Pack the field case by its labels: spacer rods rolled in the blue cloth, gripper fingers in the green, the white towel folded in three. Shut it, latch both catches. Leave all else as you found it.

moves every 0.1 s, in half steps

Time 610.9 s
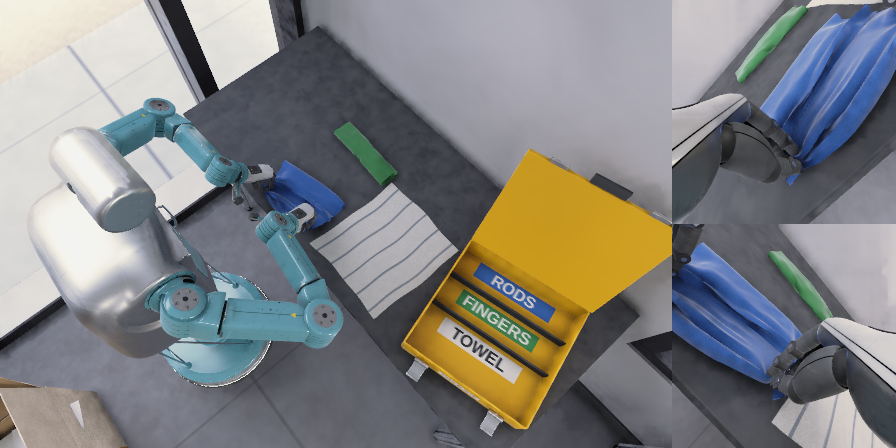C567 R459822388500600499566500575000t516547622i525553625m504551623e476768304 L428830425500600500417500444002t515463625i522446626m504447626e353782462

Lt500497499m500502499
Lt501485495i498511496m500505497
L498506502t503475490i497517493m500509496
Lt504468485i497522489m501511494
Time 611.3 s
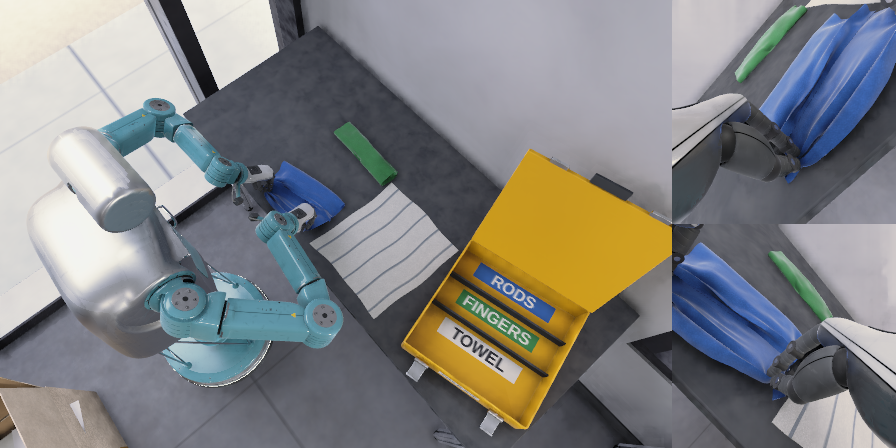C567 R459822388500600499566500575000t516547622i525553625m504551623e476769304 L427830425500600500417500444000t515461625i522448626m504450625e353782461

hold
Lt504469485m501511494
Li496520490
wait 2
L498500502
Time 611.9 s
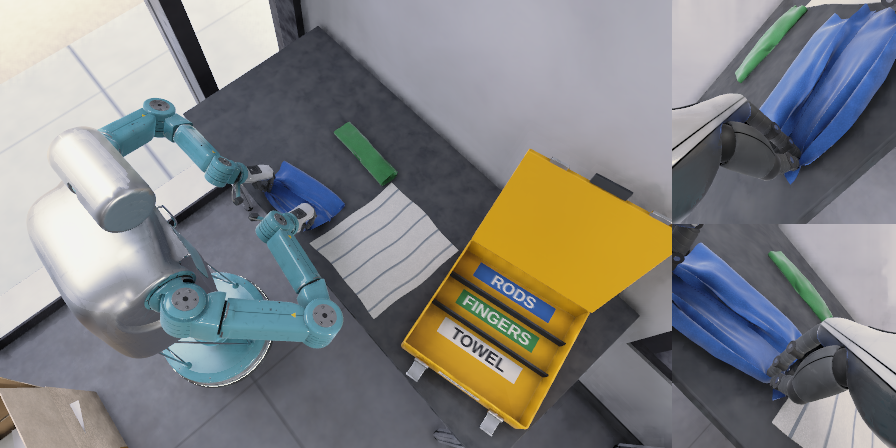C567 R459822388500600499566500575000t516547622i525553625m504551623e476769304 L427830425500600500417500444000t514459624i522450626m506450625e353782462

L498494502
L500486502
L500480502
L502476504502502502500
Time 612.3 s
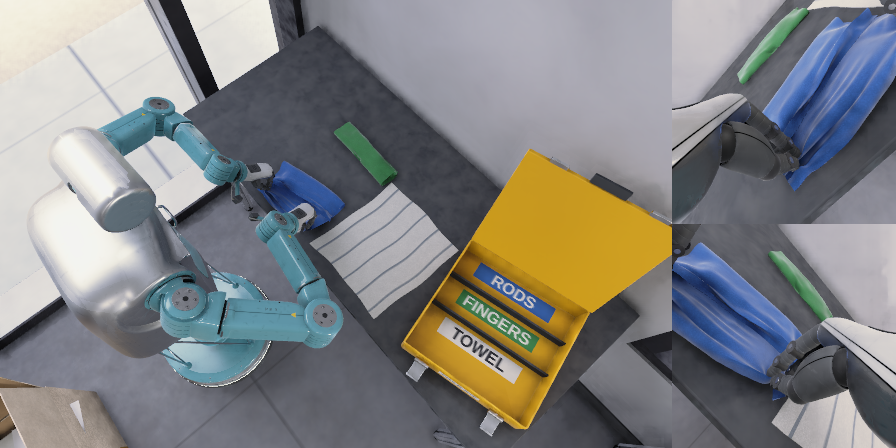C567 R459822388500600499566500575000t516547622i525553625m504551623e476769304 L427828425500600500417500444000t514459624i522450626m506450625e353781462

L502476504
L500478502
L500482502
L502486502
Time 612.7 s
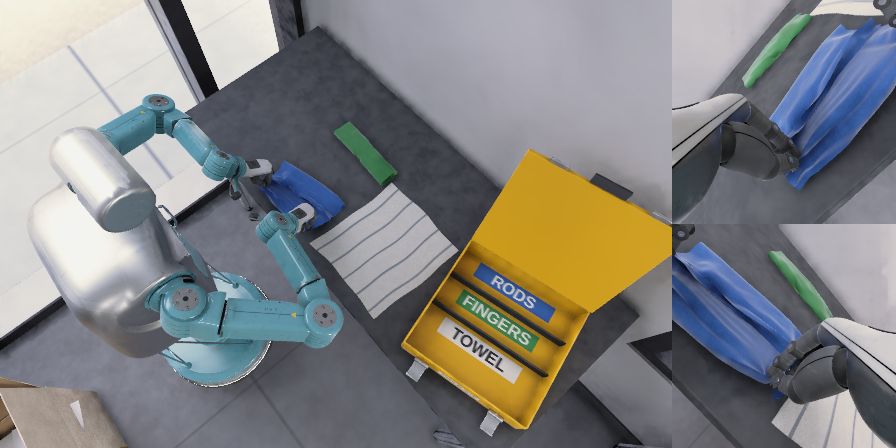C567 R460821388500600499566500575000t516547622i525553625m504551623e476768304 L428823426499600501417500445000t514459624i522450626m506450625e354779463

L500490500
hold
hold
hold
hold
